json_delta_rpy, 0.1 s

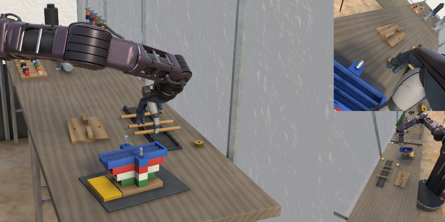R 217 -489 158, -4 3 -100, 64 77 0, 71, tips 13 -3 104, 20 81 106, 5 81 105, -9 34 55, -18 33 50. Base. Camera -961 -944 676, 89 30 -35, 33 -94 2

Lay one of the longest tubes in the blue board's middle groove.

{"arm": {"position": {"x": 2.2, "y": -0.3, "z": -0.6}, "rotation": {"roll": 0.0, "pitch": 0.2, "yaw": 0.0}}, "base": {"forward": 22.8, "left": -1.6, "turn_left": 0.6}}
